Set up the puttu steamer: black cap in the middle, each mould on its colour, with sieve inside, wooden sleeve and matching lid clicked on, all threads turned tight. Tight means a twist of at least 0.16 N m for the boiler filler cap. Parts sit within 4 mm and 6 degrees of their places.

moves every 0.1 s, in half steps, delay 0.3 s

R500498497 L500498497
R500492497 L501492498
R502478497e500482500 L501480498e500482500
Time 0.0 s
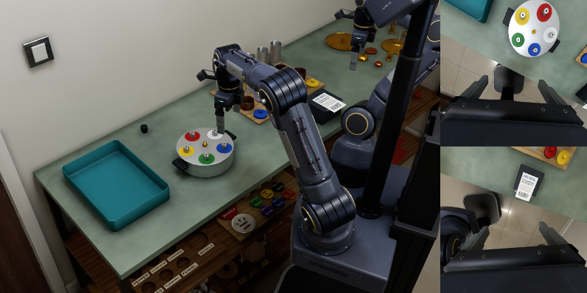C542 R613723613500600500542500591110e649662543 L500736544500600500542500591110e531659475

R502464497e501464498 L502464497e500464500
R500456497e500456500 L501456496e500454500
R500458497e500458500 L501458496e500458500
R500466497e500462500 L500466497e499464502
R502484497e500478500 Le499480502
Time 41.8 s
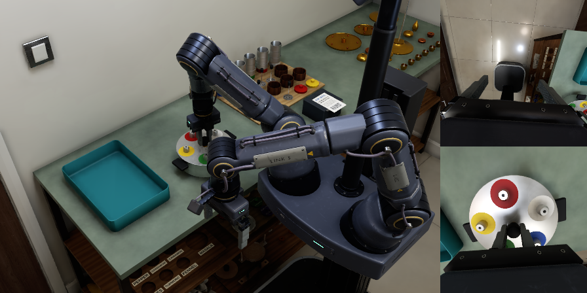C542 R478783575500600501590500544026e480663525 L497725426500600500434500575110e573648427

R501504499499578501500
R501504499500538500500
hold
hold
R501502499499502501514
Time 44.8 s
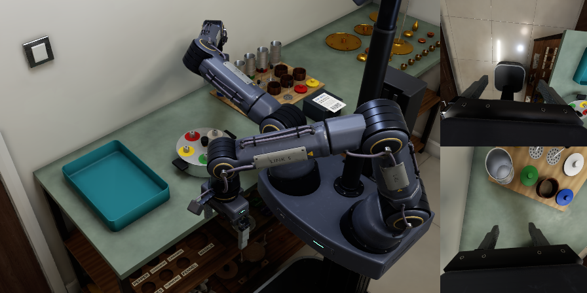C542 R487768650500600499593500463064e479693572 L497725426500600500433500575110e573648427

R505498539
R502498511
hold
hold
hold
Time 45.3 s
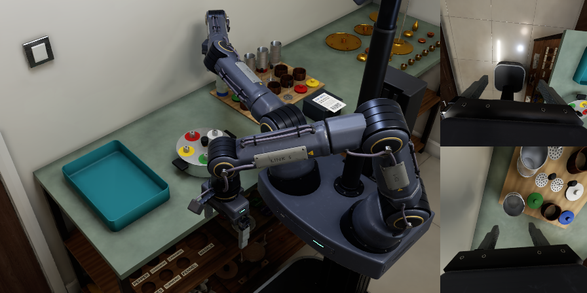C542 R489768668500600499593500463064e494705590 L497725427500600500433500575110e573648427

hold
B498500500
B491499500
B480499500
B470498500
B461497500
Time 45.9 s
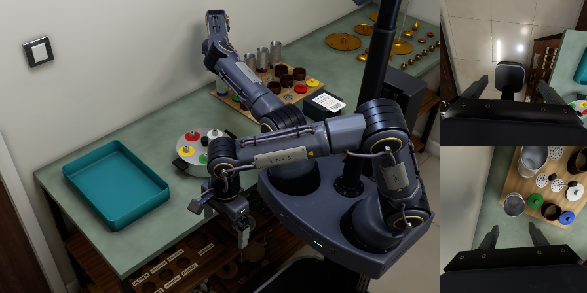C542 R489767669500600500593500463064e494705590 L497725427500600500434500575110e573648427

B452497500
B445497500
B440496500
B436496500
B433496500
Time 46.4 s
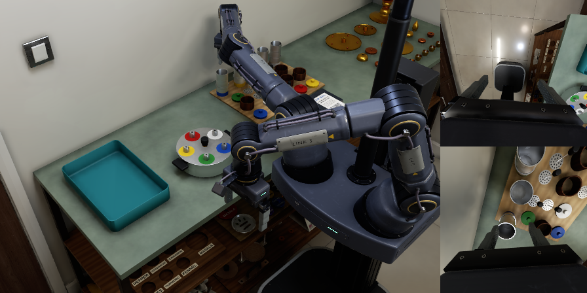C542 R503768683500600500593500463064e507705603 L511725441500600500434500575110e586648440

B433496499
B433495499
B436495500
B441496500
B446497500
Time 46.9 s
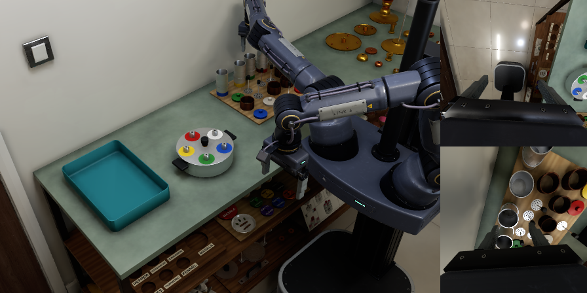C542 R529767709500600500593500463064e531705628 L536725467500600500434500575110e610648464

B452497500
B461498500
B470498499
B480499499
B489499500
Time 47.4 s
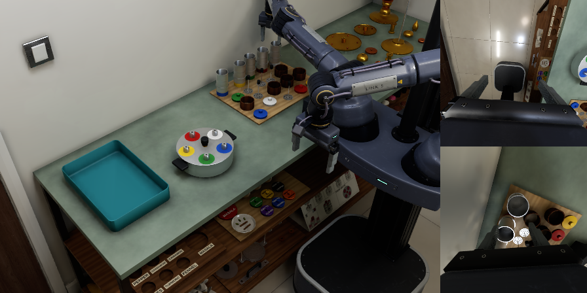C542 R550767730499600500593501463064e554705650 L558725488500600500434500575110e632648487

hold
hold
hold
hold
hold
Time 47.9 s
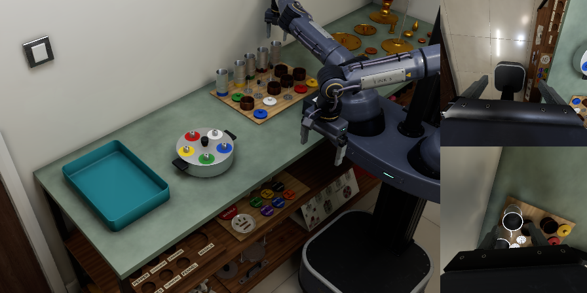C542 R556768736499600500593501463064e561705658 L563725494500600500434500575110e639648494

R504516504
R502534509
R502544506
R503542500
R501534499
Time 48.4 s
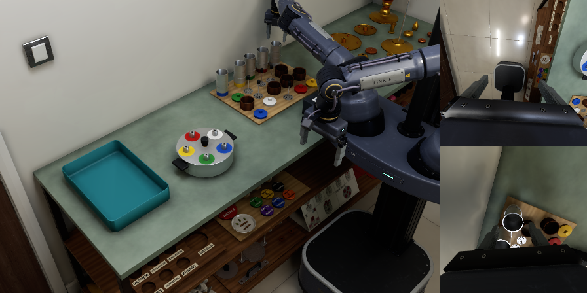C542 R556770736500600500593500463064e561706658 L563725494500600500434500575110e639648494

R501526499
R501514499
R501504499
hold
hold
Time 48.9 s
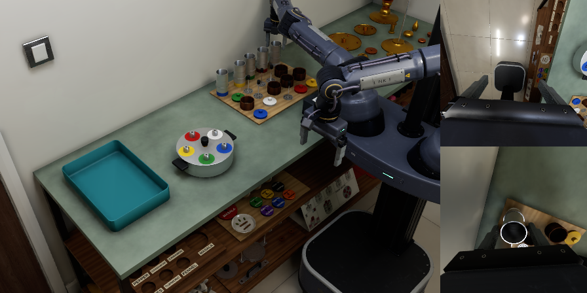C542 R556780737500600500593500463064e561711659 L563725494500600500434500575110e639648494

R503498497500500500460
R503498497500500500460
R501498499500500500460
R503498500500500500460
R503498500500500500490
R503498500500500500490
R501482499500500500490
